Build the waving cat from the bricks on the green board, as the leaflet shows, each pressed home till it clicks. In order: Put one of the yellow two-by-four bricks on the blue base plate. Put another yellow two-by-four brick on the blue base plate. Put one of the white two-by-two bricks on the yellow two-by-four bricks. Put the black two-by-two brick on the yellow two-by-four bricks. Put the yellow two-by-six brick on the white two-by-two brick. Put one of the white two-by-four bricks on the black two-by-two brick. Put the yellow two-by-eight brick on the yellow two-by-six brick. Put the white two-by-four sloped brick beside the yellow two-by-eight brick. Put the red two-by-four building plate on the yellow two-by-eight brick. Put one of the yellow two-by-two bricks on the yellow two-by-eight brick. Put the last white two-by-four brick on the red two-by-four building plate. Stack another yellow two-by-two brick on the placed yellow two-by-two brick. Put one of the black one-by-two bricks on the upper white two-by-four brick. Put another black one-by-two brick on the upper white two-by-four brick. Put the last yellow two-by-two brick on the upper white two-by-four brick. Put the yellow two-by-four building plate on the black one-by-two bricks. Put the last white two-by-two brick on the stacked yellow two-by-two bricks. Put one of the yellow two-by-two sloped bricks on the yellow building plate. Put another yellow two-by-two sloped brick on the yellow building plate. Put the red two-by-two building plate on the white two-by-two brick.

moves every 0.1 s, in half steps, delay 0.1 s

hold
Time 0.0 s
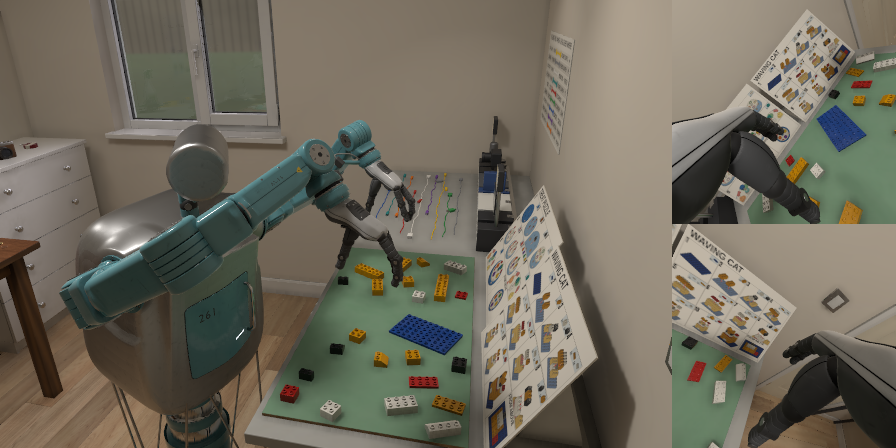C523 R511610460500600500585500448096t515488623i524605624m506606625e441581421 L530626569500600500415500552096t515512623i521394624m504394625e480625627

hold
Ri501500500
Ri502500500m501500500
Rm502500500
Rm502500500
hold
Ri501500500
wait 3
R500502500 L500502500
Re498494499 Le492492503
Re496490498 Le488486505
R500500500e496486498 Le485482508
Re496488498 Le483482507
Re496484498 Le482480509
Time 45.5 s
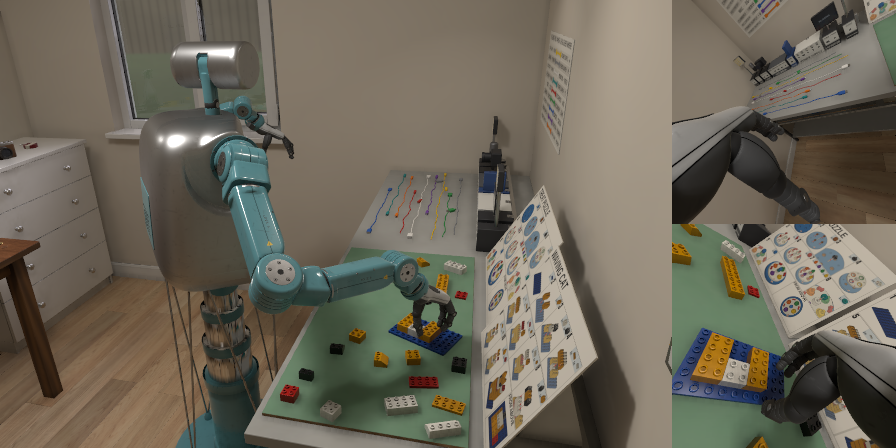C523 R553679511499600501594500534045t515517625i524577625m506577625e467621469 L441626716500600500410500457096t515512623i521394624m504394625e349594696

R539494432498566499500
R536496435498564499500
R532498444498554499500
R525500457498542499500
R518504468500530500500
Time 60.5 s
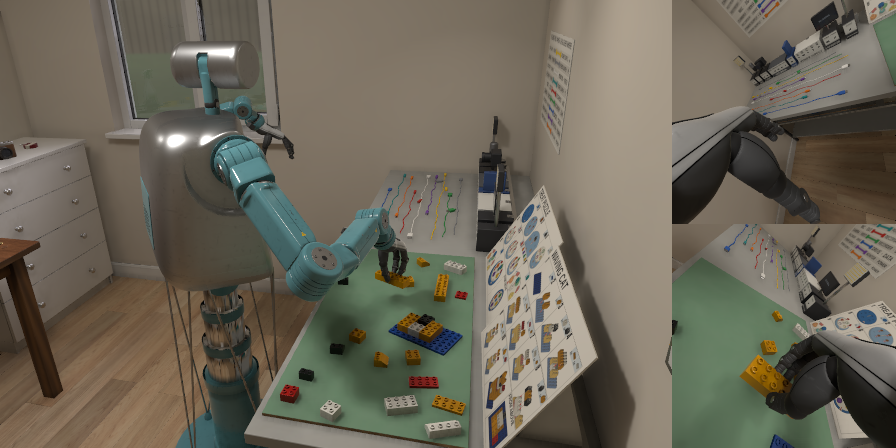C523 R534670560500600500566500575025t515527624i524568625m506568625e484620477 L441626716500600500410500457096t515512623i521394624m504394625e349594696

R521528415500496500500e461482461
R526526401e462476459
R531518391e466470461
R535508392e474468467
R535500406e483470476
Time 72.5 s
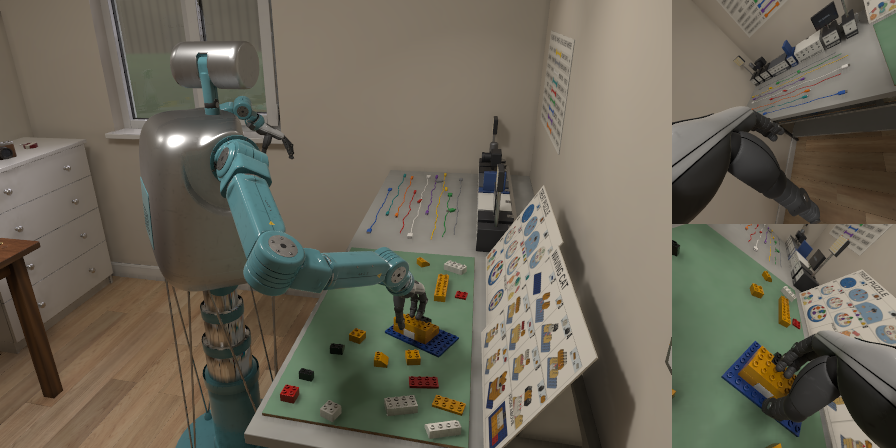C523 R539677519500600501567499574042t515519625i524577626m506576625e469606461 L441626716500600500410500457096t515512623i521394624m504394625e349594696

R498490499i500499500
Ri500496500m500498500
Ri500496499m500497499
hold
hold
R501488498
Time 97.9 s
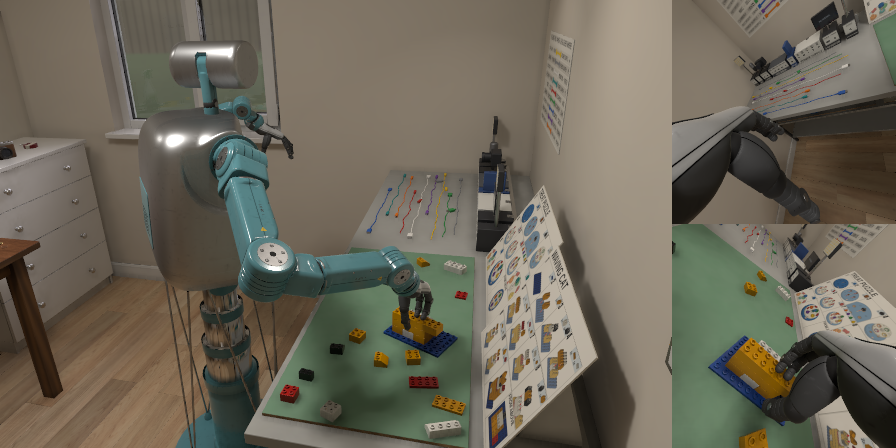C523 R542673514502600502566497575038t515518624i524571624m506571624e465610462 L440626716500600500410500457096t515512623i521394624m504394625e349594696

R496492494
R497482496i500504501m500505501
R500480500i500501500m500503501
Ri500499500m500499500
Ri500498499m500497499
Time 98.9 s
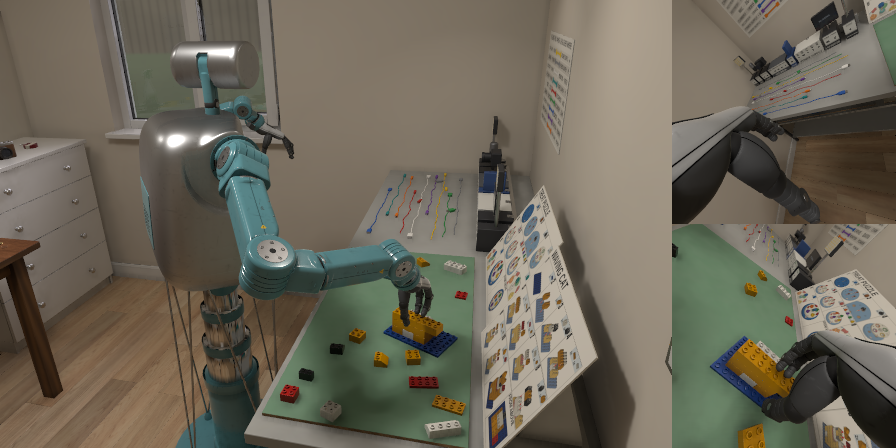C523 R541670513500600499566500575044t515517624i524577625m506577625e465608461 L441626716500600500410500457096t515512623i521394624m504394625e349594696

R503490439500518500500t500485500i500515500m500515500
R504502409500526500500m500510500
R509516386500532500500
R508524377500536500500
R508528375500538500500
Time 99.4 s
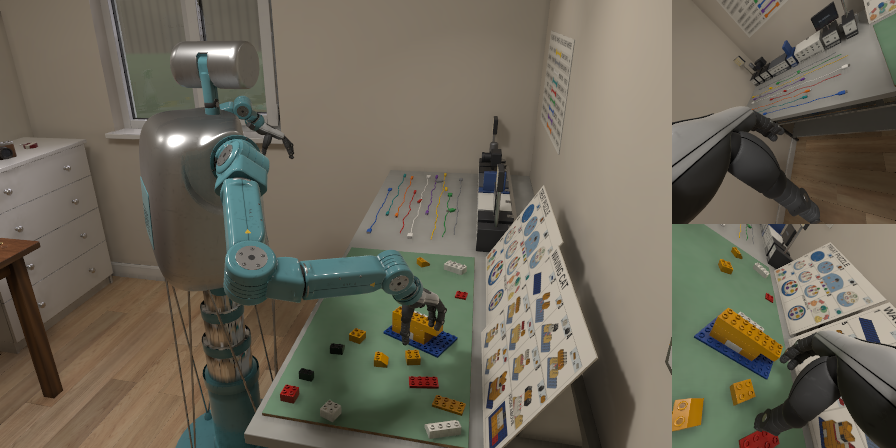C523 R543670492500600500581500559077t515501624i524593625m506593625e457610460 L441626716500600500410500457096t515512623i521394624m504394625e349594696

R508528375498538499500e484506501
R509528376498538499500
R509528376498536499500
R510526383500534500500
R509522395498532499500
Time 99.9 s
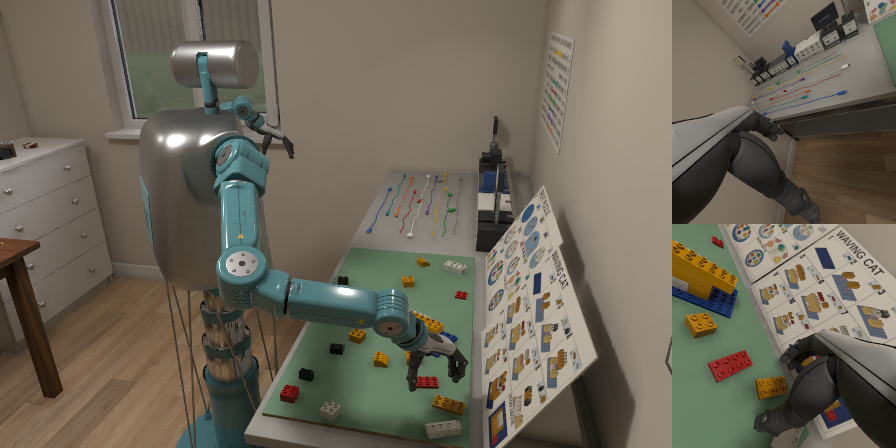C523 R545677460500600501596500530077t515501624i524593625m506593625e454613461 L441626716500600500410500457096t515512623i521394624m504394625e349593696

R507518421497524501500
R504512446497516501500
R504506473
hold
hold
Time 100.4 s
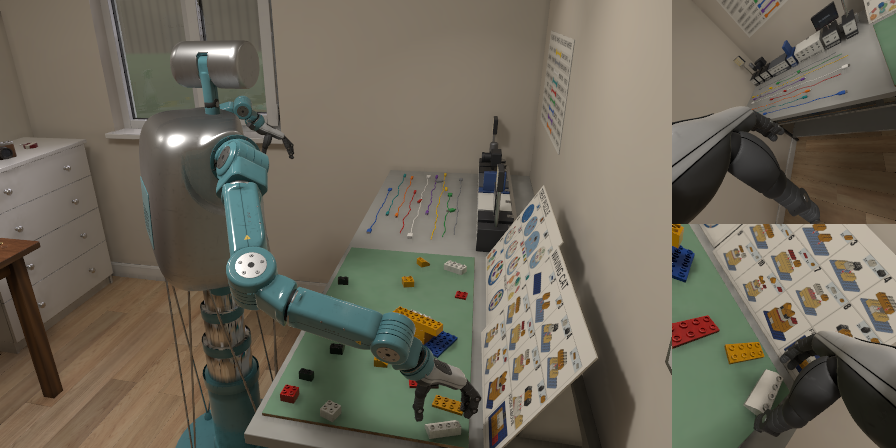C523 R546681444500600500599500514077t515501624i524593625m506593625e458614462 L441626716500600500410500457096t515512623i521394624m504394625e349593696

hold
R500516500
R502532501
R502538501
R502534501t500504500i500497500m500497500
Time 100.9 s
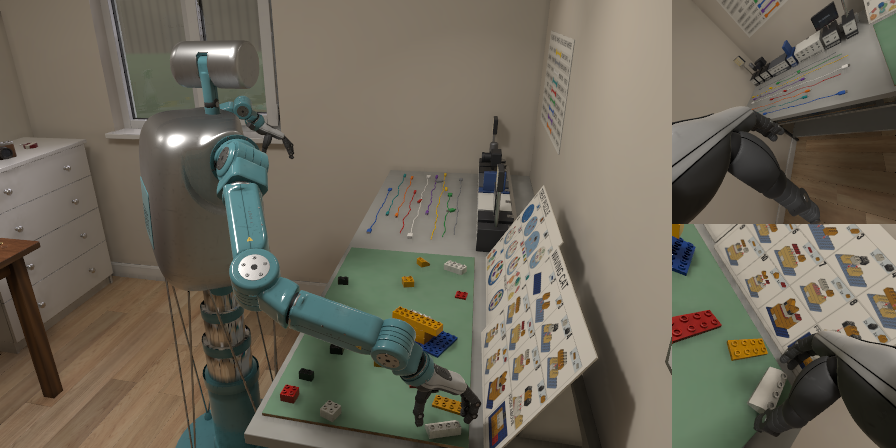C523 R546685444500600500599500514077t515501624i524593625m506593625e459616463 L441626716500600500410500457096t515512623i521394624m504394625e349593696

R500522500t500506500i500495500m500495500
R500510500t500506500i500495500m500495500
Rt500506500i500495500m500495500
Rt500505500i500495500m500495500
Rt500505500i500495500m500495500
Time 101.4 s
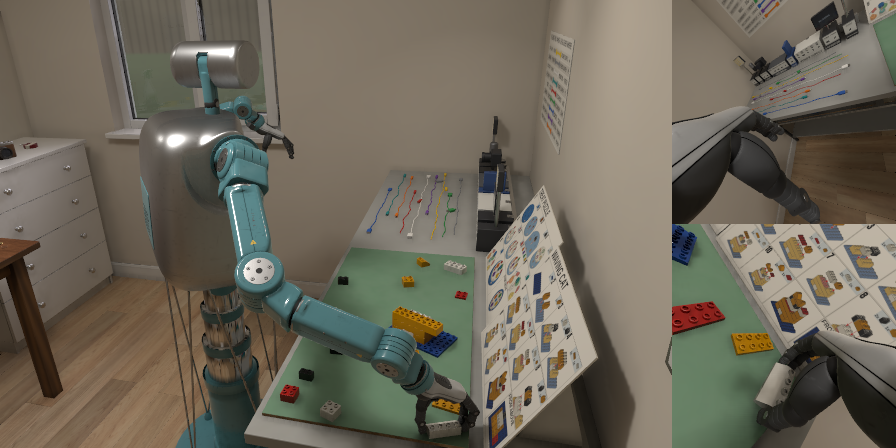C523 R546689444500600500599500514064t515508624i524587625m506587625e461618465 L441626716500600500410500457096t515512623i521394624m504394625e349593696

Rt500505500i500495500m500495500
Ri500498500m500498500
R500498500t501516499i499493500m500494499
R499486502t501526497i499488500m500489498
R499474502500502500500t502529495i499486499m500487497
R496468505t502529495i499485498m500485497
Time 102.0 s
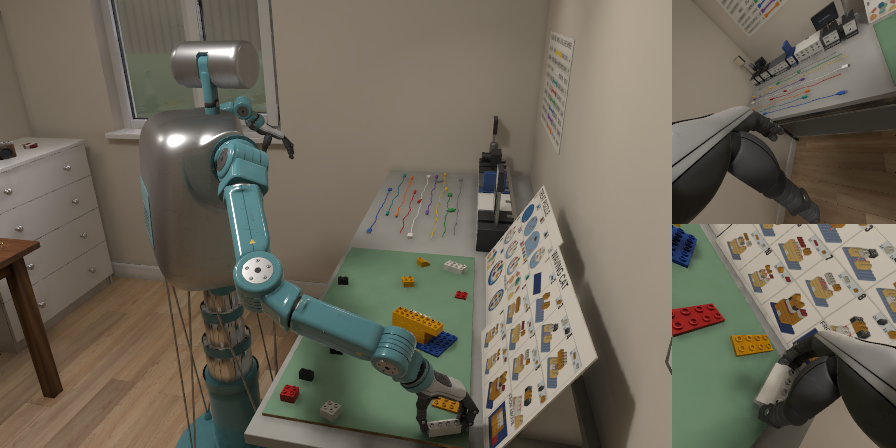C523 R546687445500600500599500514058t515511624i524584626m506584625e460618465 L441626716500600500410500457096t515512623i521394624m504394625e349593696

R490468511500504500500e473478482
R484472519500506500500e464478483
R478476527500510500500m499486497
R467478540500514500500
R459476553500520500500
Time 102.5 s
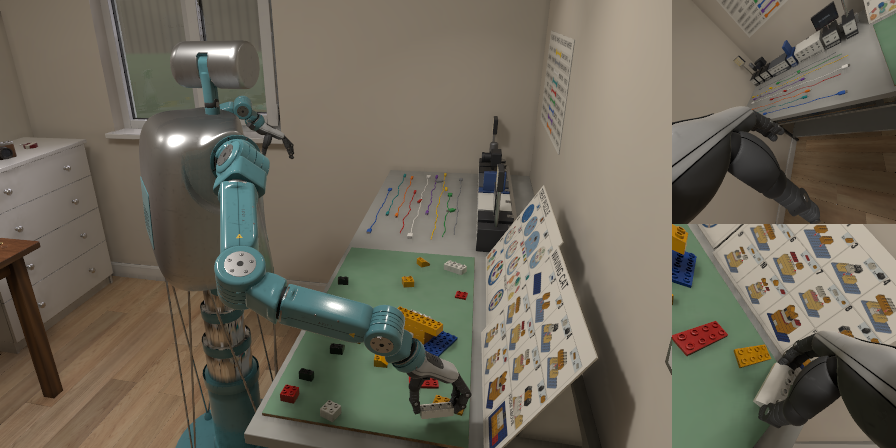C523 R542680449500600499600500508057t515511625i524584625m506584625e453613461 L441626716500600500410500457096t515512623i521394624m504394625e349594696

R455472569502526501500
R458468582503532499500
R472464591502538501500
R489460592500542500500
R512460586500542500500
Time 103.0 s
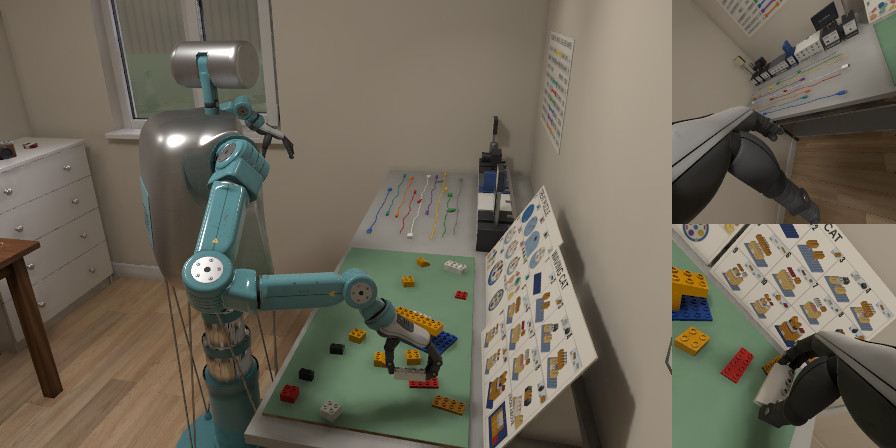C523 R533671469499600500598501481057t515511625i524584625m506584625e437616462 L441626716500600500410500457096t515512623i521394624m504394625e349594696

R527466573501538498500
R532474553500528500500
R529480536502520501500
R526486524502514501500
R521490517500512500500
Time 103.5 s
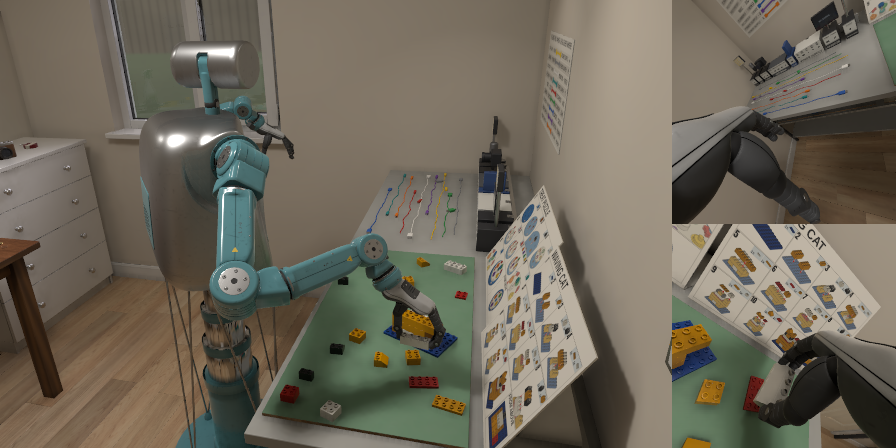C523 R539664484500600500589500455057t515511625i524584625m506584625e448623467 L441626716500600500410500457096t515512623i521394624m504394625e349594696

R513494511
hold
hold
hold
B503503500
B510512500
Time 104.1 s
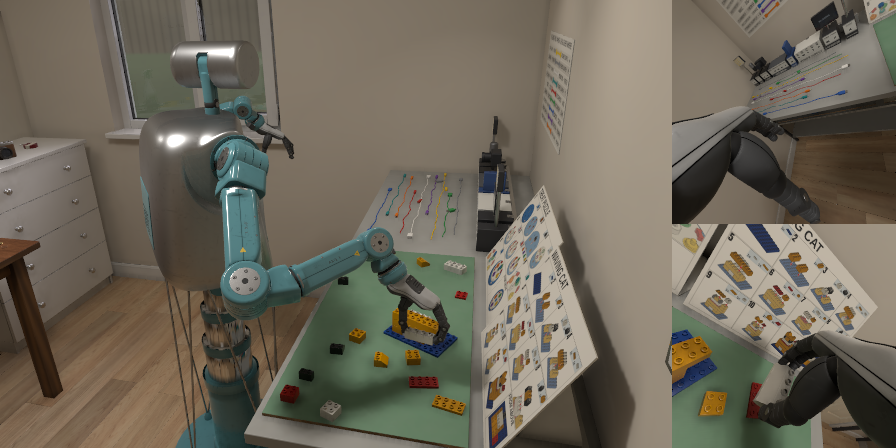C523 R541663486500600500588500452057t515511625i524584625m506584625e453624467 L441626716500600500410500457096t515512623i521394624m504394625e349594696

B520525499
B529535499
B534540499
B533538500
B527532500
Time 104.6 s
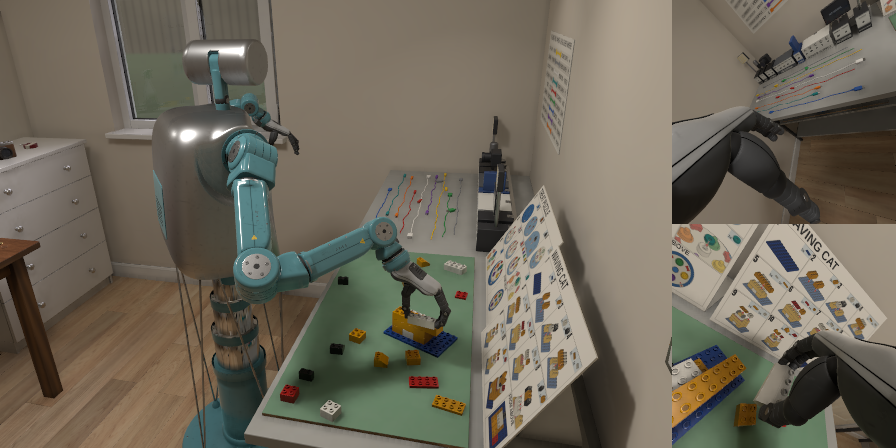C523 R545663503500600500587500452057t515511625i524584625m506584625e457624485 L446626733500600500409500457096t515512623i521394624m504394625e353594713

B517521500
hold
hold
hold
hold
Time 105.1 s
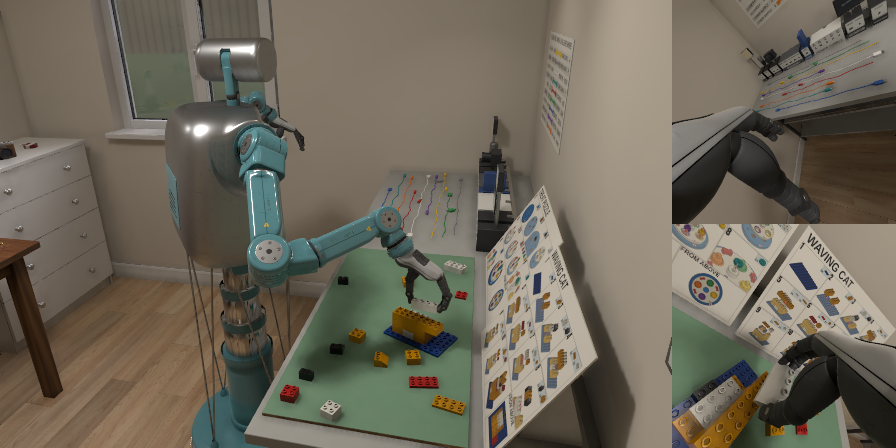C523 R549663515500600500587500451057t515511625i524584625m506584625e460624497 L449626745500600500409500458096t515512623i521394624m504394625e357594726

hold
hold
hold
hold
hold
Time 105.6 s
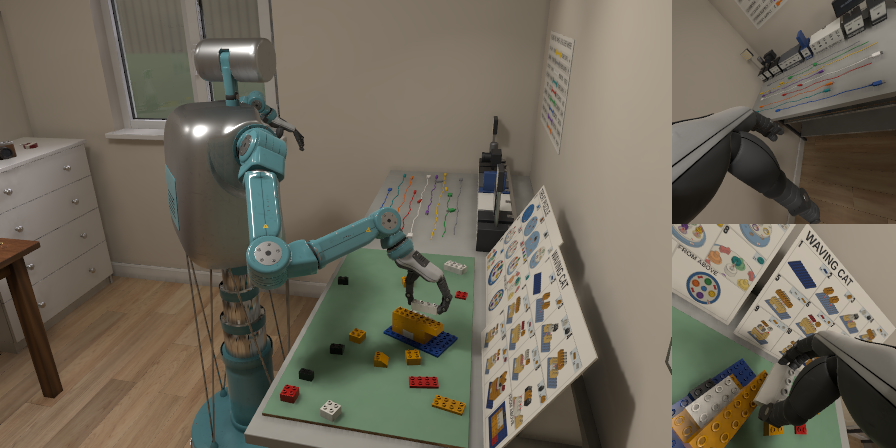C523 R548663514500600500587500451057t515511625i524584625m506584625e460624496 L449626745500600500409500458096t515512623i521394624m504394625e357594725

R498504517500506500500
R499512535500514500500
R500522555500522500500
R498530568500528500500
R498530559500524500500
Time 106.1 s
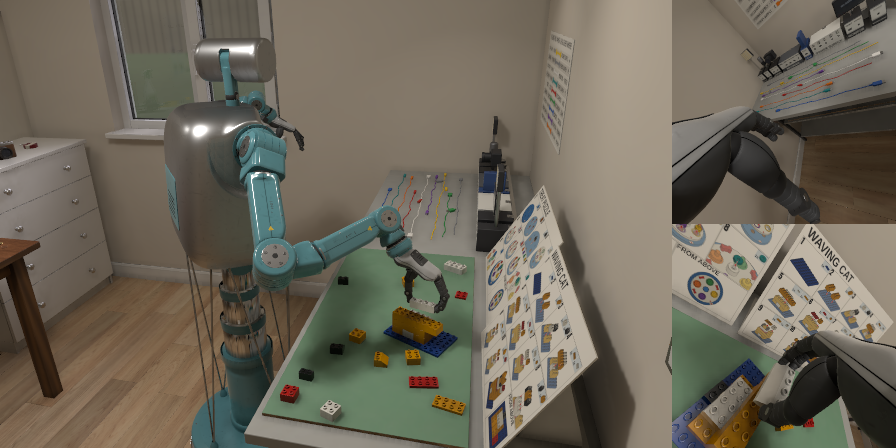C523 R548666521500600500583500444057t515511625i524584625m506584625e464627499 L449626745500600500409500458096t515512623i521394624m504394625e357594725

R499530539500516500500
R498534517
R497534505
R500522500
hold
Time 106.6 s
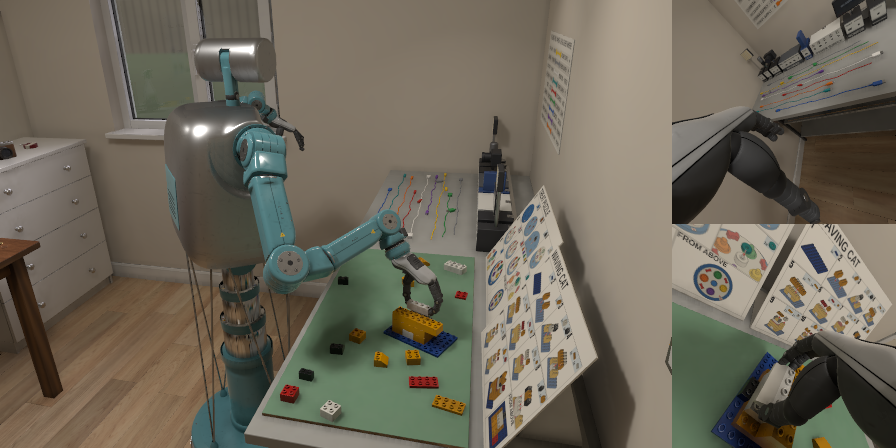C523 R548674530500600500575500434057t515511625i524584625m506584625e468633506 L449626745500600500409500458096t515512623i521394624m504394625e357594725

hold
hold
R498500499502500501500
R496500498
R495500497502500501500
R495502496
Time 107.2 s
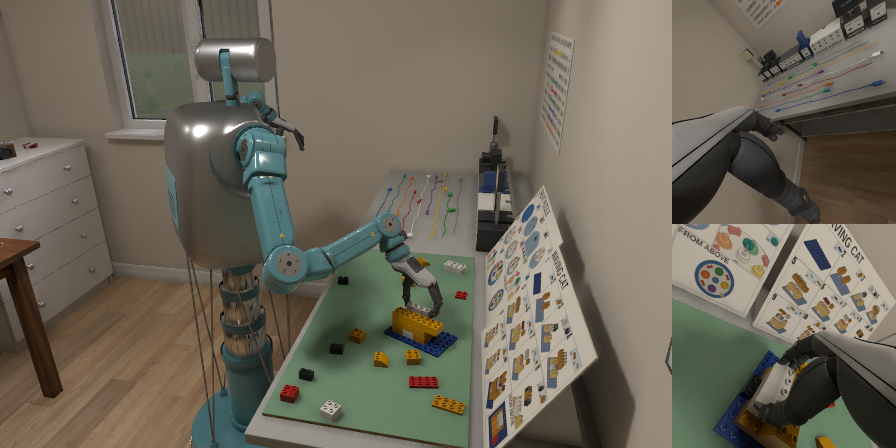C523 R548675530500600500575501434057t515511625i524584625m506584625e467634507 L449626745500600500409500458096t515512623i521394624m504394625e357594725

R495502496
R497504496
R499504497
R498506499
R500506500
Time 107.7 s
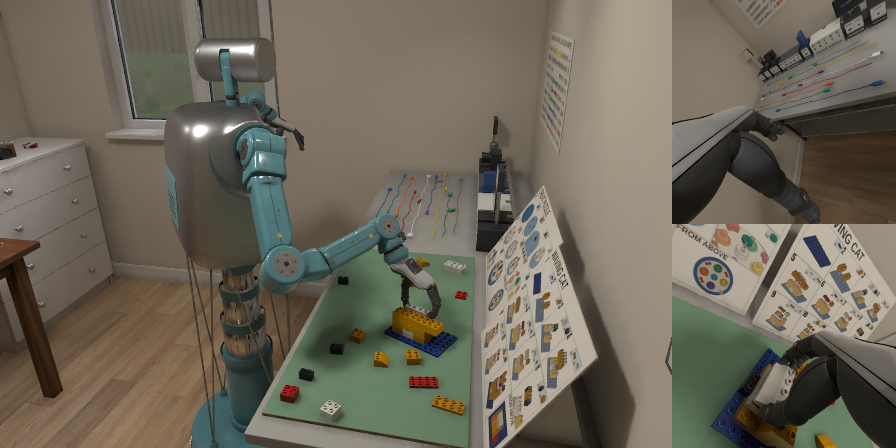C523 R547676529499600501575501434057t515511625i524584625m506584625e466634506 L449626745500600500409500458096t515512623i521394624m504394625e357594725

R500508500
R500510500
R500512500
R500522500e500500500
R500530500
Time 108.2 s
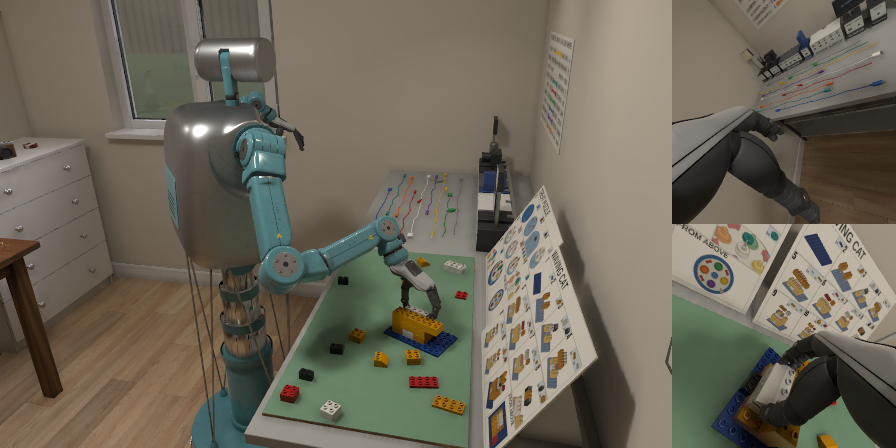C523 R547677529500600501575501434057t515511625i524583625m506583625e465634506 L449626745500600500409500458096t515512623i521394624m504394625e357594725

R497528501
R497522501
R497512501
R497504501
R497502501
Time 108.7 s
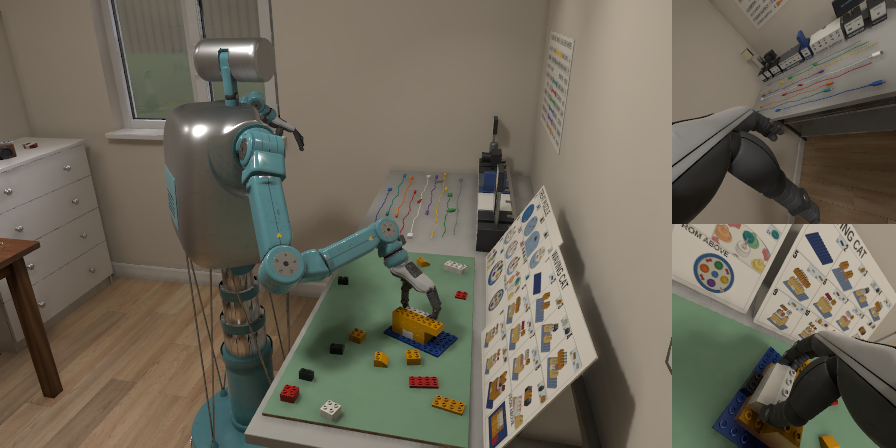C523 R547678529500600501575501434057t515510624i524583625m506583625e466634506 L448626745500600500409500458096t515512623i521394624m504394625e357594725

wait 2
R499502502t501522497i499489500m500490499
R499500502t500508500i500496500m500496500
Rt500499500i500501500m500501500
R500496500t500498500
R498482499t500498500i500502500m500502500
R498468499t500506500i500497500m500498500
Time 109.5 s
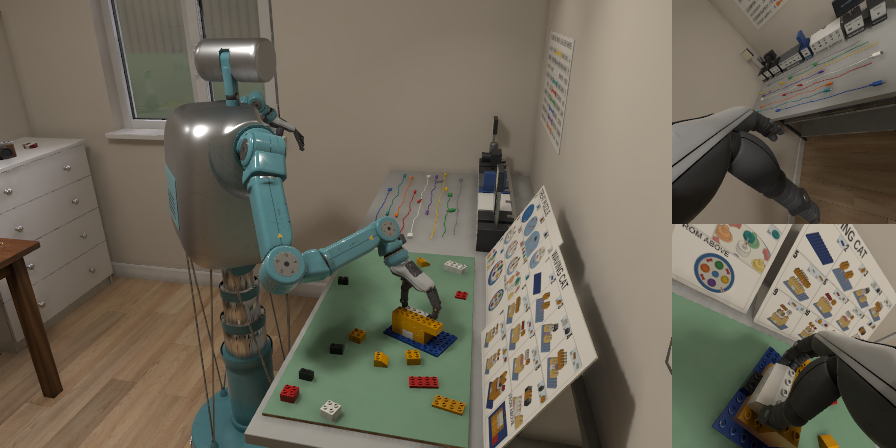C523 R547677529499600501575501434062t515508624i524585625m506585625e466634506 L449626745500600500409500458096t515512623i521394624m504394625e357594725

R495466502t501517499i500492500m500492499
R491474505t502527496i499487499m500487498
R480486508t502528494i499485498m500486497
R475496510498500499500t499495501i500500501m500500501
R480502508i501503501m500502502
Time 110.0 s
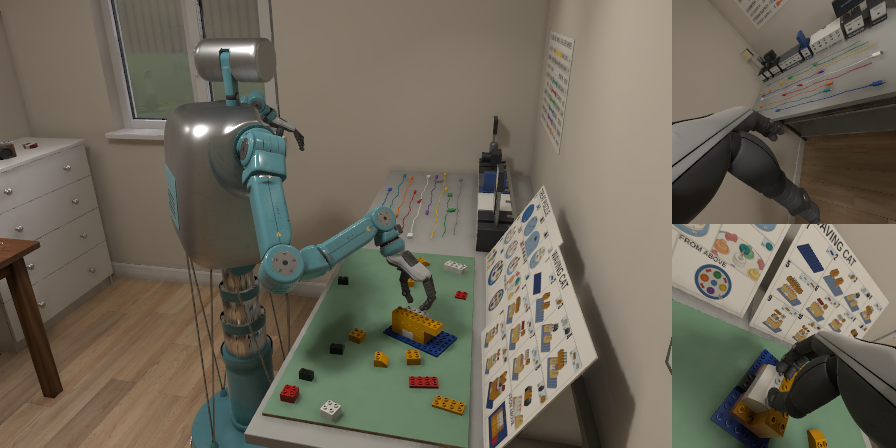C523 R544671530499600501575501434021t517535621i523571624m506572623e466632505 L449626745500600500409500458096t515512623i521394624m504394625e357594725

Ri501504501
hold
hold
hold
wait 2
R500508500
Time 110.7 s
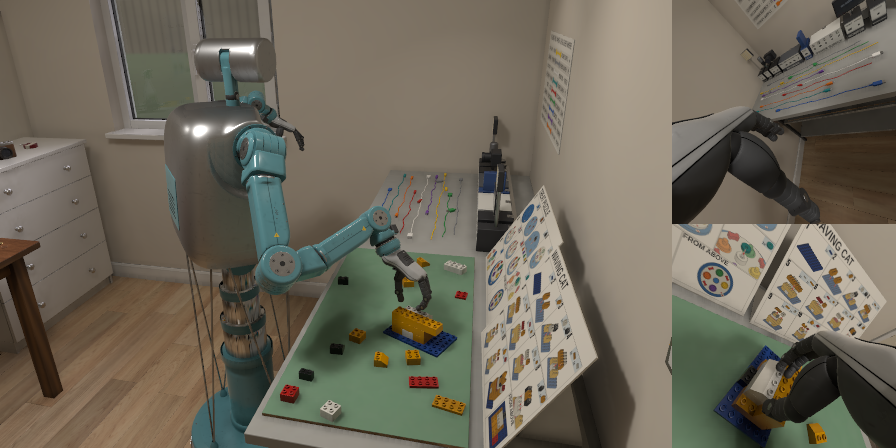C523 R542671531500600500575500434042t515518625i524575625m506575625e464633505 L449626745500600500409500458096t515512623i521394624m504394625e357594725

R500518500
R500520500
R498520499
R497528501
R496532503m500502502
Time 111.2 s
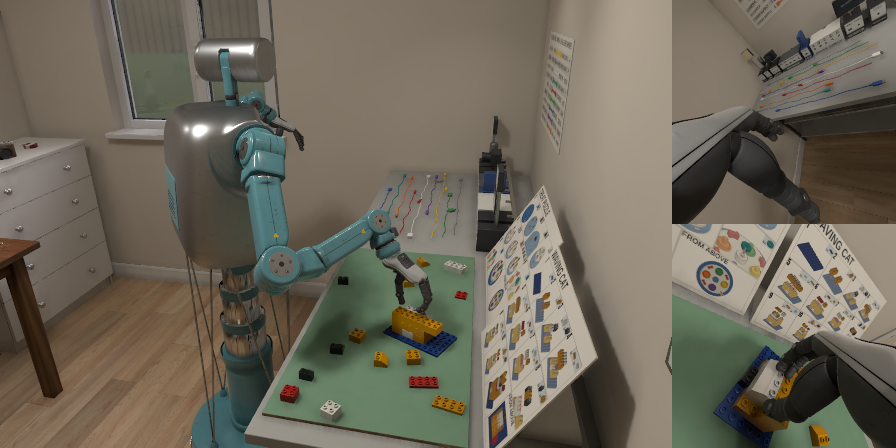C523 R543673530502600499575498434041t515518625i524575625m506573623e463633505 L449626745500600500409500458096t515512623i521394624m504394625e357594725

R495532502m500504504
R494526504
R492514503m501505505
R494500504m501506506
R495490502m501506506
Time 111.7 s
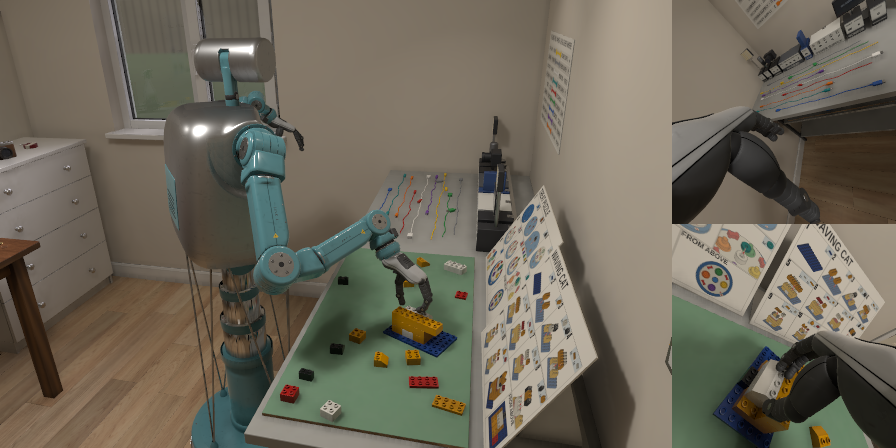C523 R543673531502600499575498434041t515518625i524575625m506573623e463634506 L449626745500600500409500458096t515512623i521394624m504394625e357594725

R497486501m501506504
R500490500
R500494500m500499499
R500498500m499497497
Rm499496497
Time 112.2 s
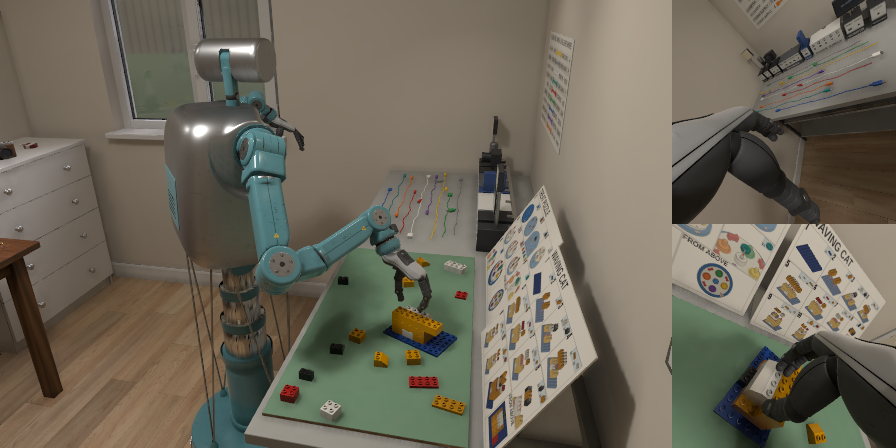C523 R542670531500600500575500434044t515518625i524575625m507578628e464633505 L449626745500600500409500458096t515512623i521394624m504394625e357594725

hold
Ri500502501
Rt500493501i498509502m499491497
Rt500482501i496520501m499475479
Rt501476499i495521499m500469459
Rt501479498i495519497m500479459
Rt500485497i495512497m501494472
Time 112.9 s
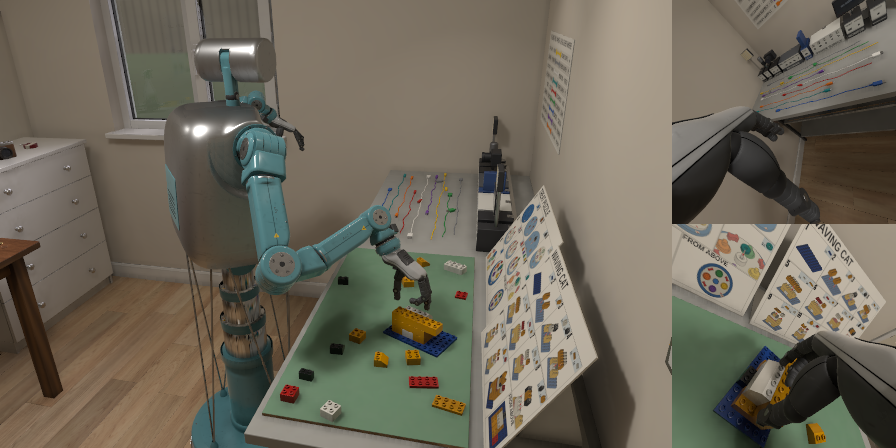C523 R542670531500600500575500434054t515502626i520594627m505550604e464633505 L449626745500600500409500458096t515512623i521394624m504394625e357594725

Rm501500488
Rm500500495
Rt500499500
R500496500t500511502i499495502
R501486498t500516501i499489501
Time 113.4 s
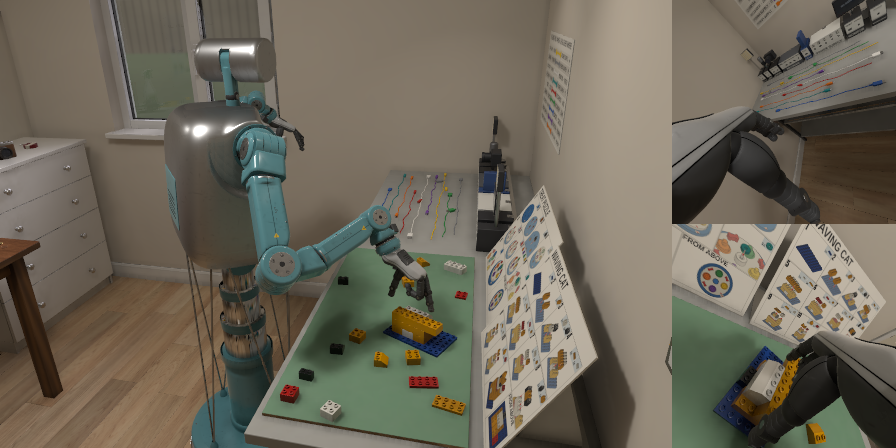C523 R542670531500600500575500434071t515488623i516605624m506543575e464633505 L449626745500600500409500458096t515512623i521394624m504394625e357594725

R501480498t501515499i500489501
R499480497500502500500t500510494i500488497
R499484497t500510488i500488489
Rt501511485i501486483
R500498500t500506490i501489486
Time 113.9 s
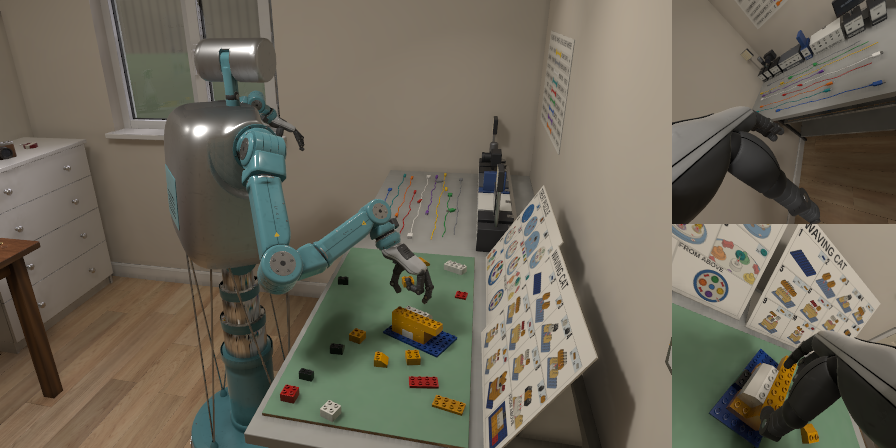C523 R542666530500600500574500433038t515510616i515584619m506543575e465633505 L449626745500600500409500458096t515512623i521394624m504394625e357594725

Rt501505493i501497493
Rt499500499i499502500
Rt500505498i500497499m500500498
R506500492500504500500t500501500i500501500m500500499
R517502470499514497500t501505499i501495498m500500498
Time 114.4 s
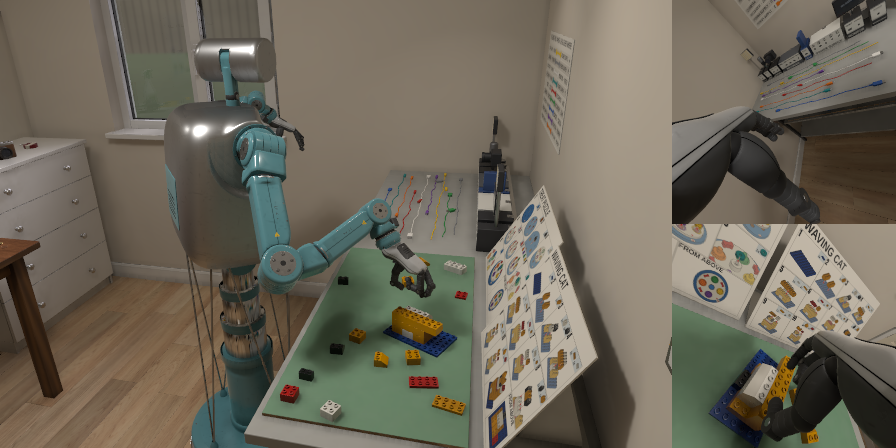C523 R542666530500600500574500433027t516517608i516576608m506543574e465632505 L449626745500600500409500458096t515512623i521394624m504394625e357594725

R529506441498528495500t500500499i500500499m500500501
R537512411499542493500i500499500
R537518387499552493500e511518523
R525526370499560493500t500499500e511524532
R507538368500562496500e513526533
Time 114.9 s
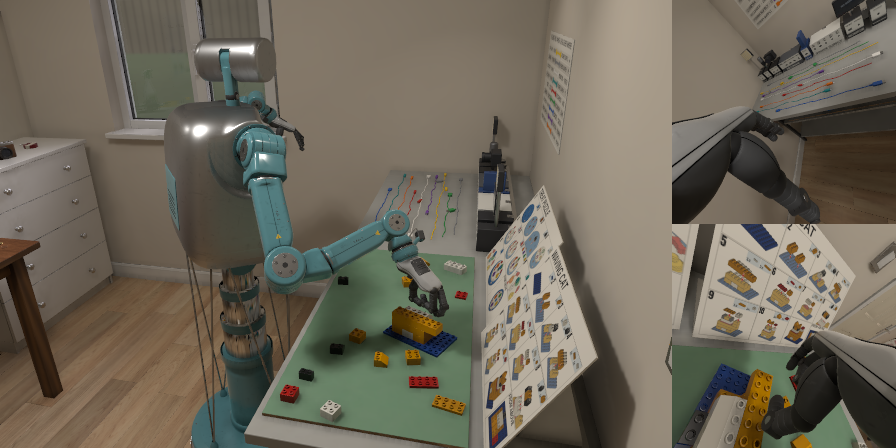C523 R550669510504600499548497412026t516518606i516576608m506543574e467634507 L449626745500600500409500458096t515512623i521394624m504394625e357594725

R487548376500562500500e514524531
R472556393501556503500e514520531
R465556416502548505500e513516528
R464550442502538505500e511512523
R473536465502524505500e507510517
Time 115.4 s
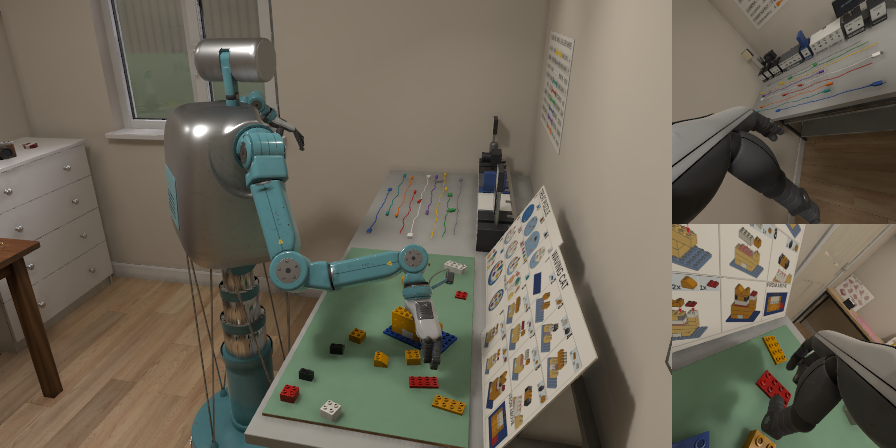C523 R545682482502600500501500400026t516518607i516576608m506543574e471640515 L449626745500600500409500458096t515512623i521394624m504394625e357594725

R486518484501512503500e503504508
hold
hold
hold
R500518500497500501500
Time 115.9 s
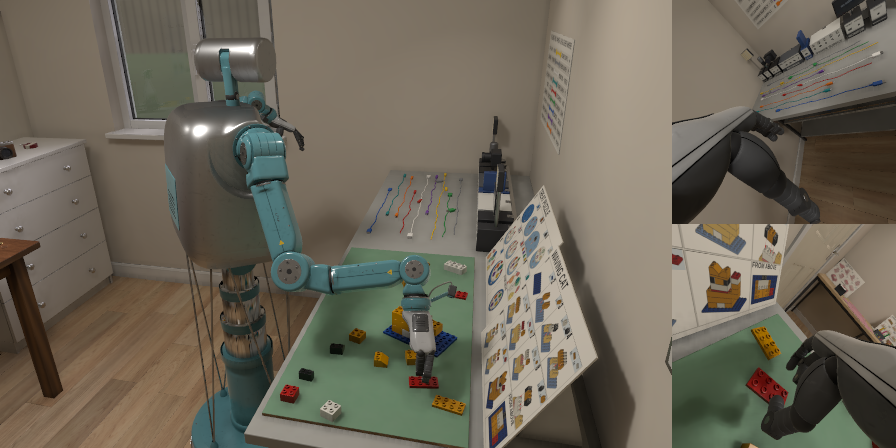C523 R542685479500600500493500400026t516518607i516576608m506543574e471641517 L449626745500600500409500458096t515512623i521394624m504394625e357594725

R500536500
R500542500
R500536500
R500522500
R500510500t500503500i500497500
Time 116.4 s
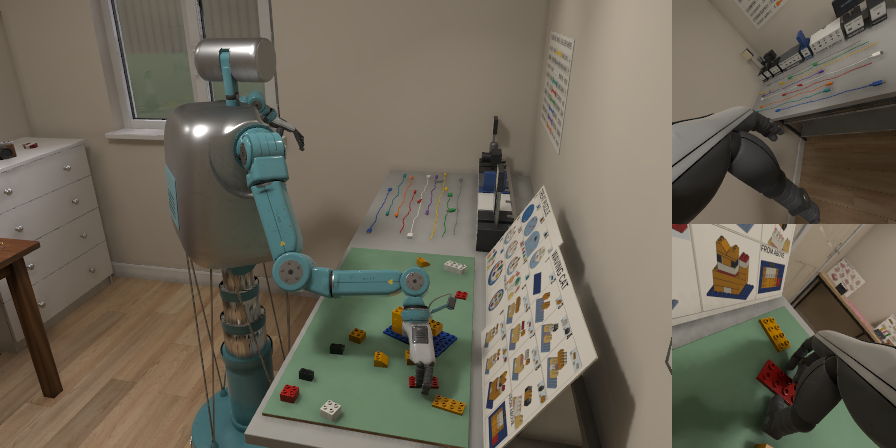C523 R542693479499600499493499400026t516518607i516576608m506543574e472642519 L449626745500600500409500458096t515512623i521394624m504394625e357594725

Rt501505500i501495500
hold
Ri501495500
Ri500495500
Rt500501500i500495500
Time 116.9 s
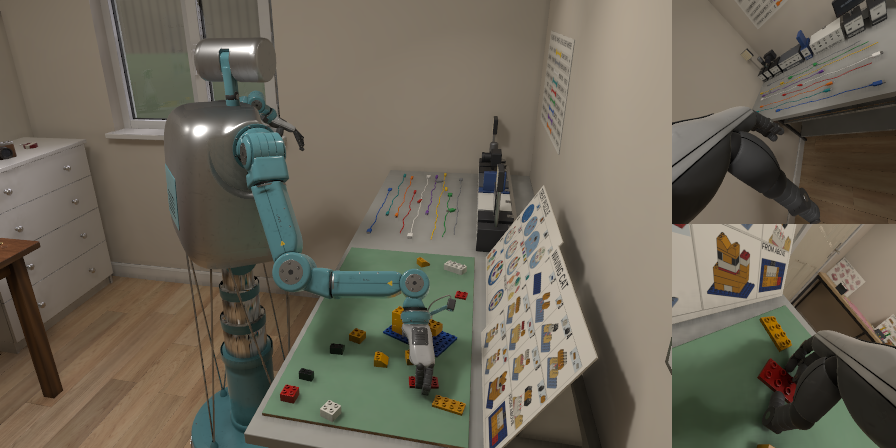C523 R542694479500600499493499400018t517523607i517569608m506543574e472642519 L449626745500600500409500458096t515512623i521394624m504394625e357594725

Rt499496500i500495500
Ri501495500
Rt500503499i500498499
Rt501511498i501494497m500500497
Rt502516495i502489494
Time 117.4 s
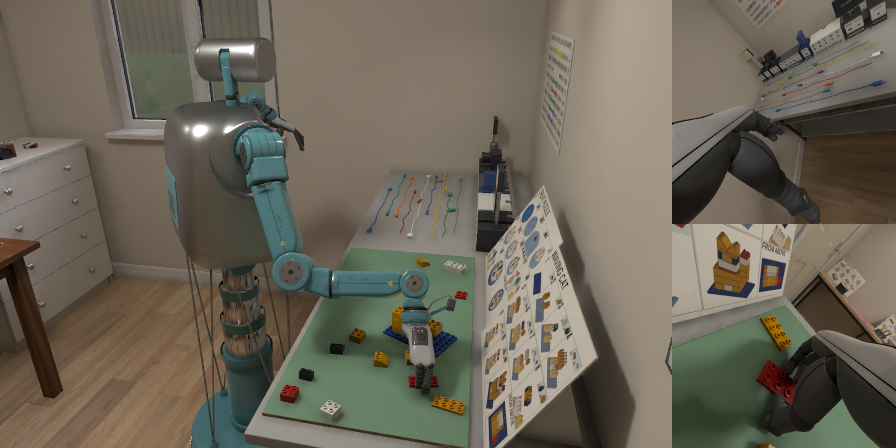C523 R542694479500600499493499400017t516522606i518565607m506543574e472642519 L449626745500600500409500458096t515512623i521394624m504394625e357594725

Rt501515495i502487494m500500497
Rt502516495i503486494m500500497
Ri503485493m500500497
R501502498m500500497
Rt501515494m500500497
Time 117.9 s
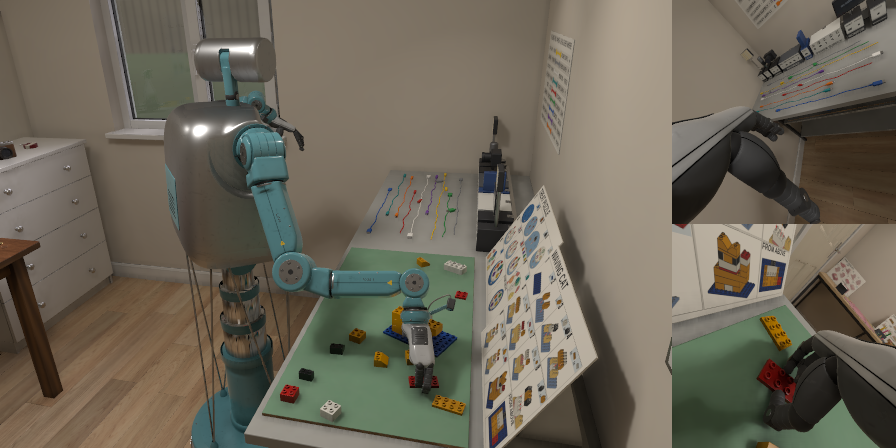C523 R542694479500600499493499400015t517524607i518566608m506543569e472642520 L449626745500600500409500458096t515512623i521394624m504394625e357594725

hold
Rm500500497
hold
Rm501500497
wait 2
R501500498m500501499
R501488498
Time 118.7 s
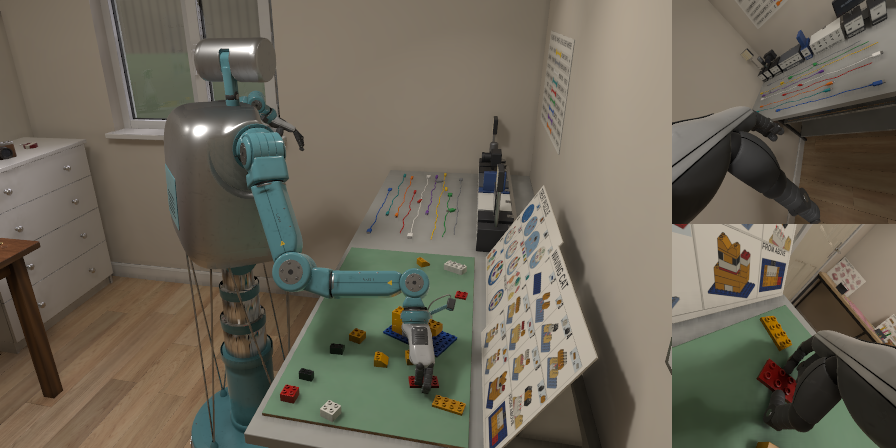C523 R542694479500600500493500400015t517524607i518566608m507544563e472642520 L449626745500600500409500458096t515512623i521394624m504394625e357594725

R502472501500498500500
R502456505500492500500
R499446511500484500500
R499446515500474500500
R500448522500462500500
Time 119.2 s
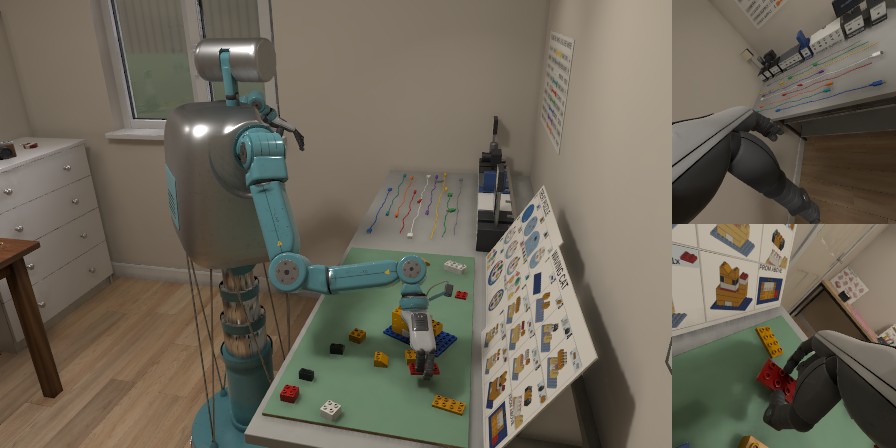C523 R542683481500600499504499400016t517525607i518566608m507544563e468641517 L449626745500600500409500458096t515512623i521394624m504394625e357594725

R499452533499448502500e455488469
R499454539499436502500e449482464
R499458544502430501500e447478463
R499460544502428501500
R500466547502426501500
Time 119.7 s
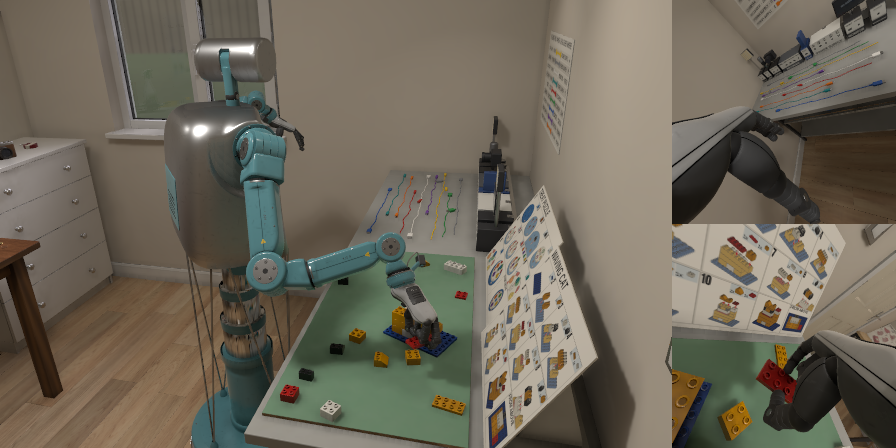C523 R542672490500600499551499414016t517525607i518566608m507544563e458638510 L449626745500600500409500458096t515512623i521394624m504394625e357594725

R500470547502426501500
R499476544502426501500
R499480544500426500500
R499484544500426500500
R498488546502426501500
